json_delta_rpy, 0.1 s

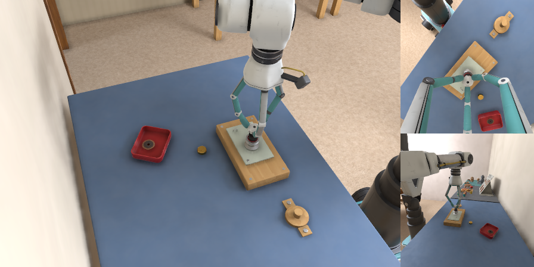R 461 -110 101, 0 0 -100, 96 27 0, 23, tips 0 -16 199, 16 9 199, -16 10 199. Camera 748 445 759, -18 -64 -75, -96 26 0

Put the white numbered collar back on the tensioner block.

{"arm": {"position": {"x": -0.4, "y": 0.9, "z": -1.8}, "grip": 0.05, "thumb": {"thumb_x": 0.0, "thumb_y": -1.2, "thumb_z": 1.4}, "middle": {"middle_x": 1.1, "middle_y": 0.3, "middle_z": 0.0}}}
